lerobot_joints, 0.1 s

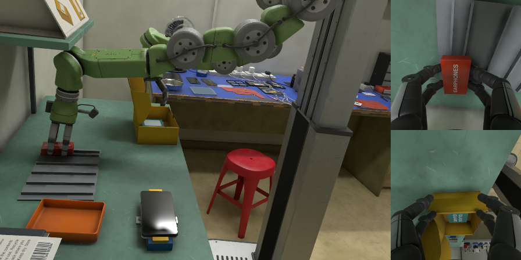R joints 14 -8 55 55 84 -147 -139, 475 -199 910, -9 42 -90, -98 -20 1, 84, tips 19 -50 146, 18 50 147, -18 50 146, -18 -50 146. L joints -2 44 20 17 23 -86 -49, 699 179 868, 16 3 -99, -23 97 -1, 44, tips 19 30 146, 18 -31 147, -18 -31 146, -18 30 146. Torso joints 777. Base. Camera 374 1075 1336, -7 -92 -38, -99 2 13
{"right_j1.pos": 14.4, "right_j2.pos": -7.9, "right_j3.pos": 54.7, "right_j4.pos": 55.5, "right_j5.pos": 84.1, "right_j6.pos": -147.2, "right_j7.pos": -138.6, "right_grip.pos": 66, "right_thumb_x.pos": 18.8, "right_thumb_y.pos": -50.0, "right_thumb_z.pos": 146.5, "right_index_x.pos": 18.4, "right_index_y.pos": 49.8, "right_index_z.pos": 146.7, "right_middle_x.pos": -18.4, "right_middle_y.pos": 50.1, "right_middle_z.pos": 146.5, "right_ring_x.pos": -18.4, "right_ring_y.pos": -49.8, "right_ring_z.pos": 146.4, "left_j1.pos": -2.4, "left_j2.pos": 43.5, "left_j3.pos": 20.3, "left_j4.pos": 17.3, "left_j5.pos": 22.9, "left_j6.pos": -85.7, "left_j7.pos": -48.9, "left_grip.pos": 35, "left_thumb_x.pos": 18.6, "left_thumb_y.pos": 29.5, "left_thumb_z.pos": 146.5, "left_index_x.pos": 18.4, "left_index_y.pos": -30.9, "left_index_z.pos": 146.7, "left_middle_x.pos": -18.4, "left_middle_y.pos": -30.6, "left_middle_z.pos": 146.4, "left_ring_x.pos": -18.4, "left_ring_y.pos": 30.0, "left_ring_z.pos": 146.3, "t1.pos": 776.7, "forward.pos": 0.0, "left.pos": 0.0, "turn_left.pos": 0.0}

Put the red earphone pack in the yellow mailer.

{"right_j1.pos": 14.0, "right_j2.pos": -8.6, "right_j3.pos": 52.3, "right_j4.pos": 58.2, "right_j5.pos": 81.6, "right_j6.pos": -144.6, "right_j7.pos": -140.6, "right_grip.pos": 67, "right_thumb_x.pos": 18.8, "right_thumb_y.pos": -49.8, "right_thumb_z.pos": 146.4, "right_index_x.pos": 18.4, "right_index_y.pos": 49.4, "right_index_z.pos": 146.5, "right_middle_x.pos": -18.4, "right_middle_y.pos": 44.0, "right_middle_z.pos": 148.2, "right_ring_x.pos": -18.4, "right_ring_y.pos": -48.8, "right_ring_z.pos": 147.7, "left_j1.pos": -2.9, "left_j2.pos": 31.3, "left_j3.pos": 28.0, "left_j4.pos": 28.1, "left_j5.pos": 22.6, "left_j6.pos": -88.1, "left_j7.pos": -47.3, "left_grip.pos": 23, "left_thumb_x.pos": 18.6, "left_thumb_y.pos": 20.2, "left_thumb_z.pos": 144.1, "left_index_x.pos": 18.4, "left_index_y.pos": -16.9, "left_index_z.pos": 143.4, "left_middle_x.pos": -18.4, "left_middle_y.pos": -17.3, "left_middle_z.pos": 143.4, "left_ring_x.pos": -18.4, "left_ring_y.pos": 17.4, "left_ring_z.pos": 143.5, "t1.pos": 779.3, "forward.pos": -0.2, "left.pos": 0.0, "turn_left.pos": 0.0}
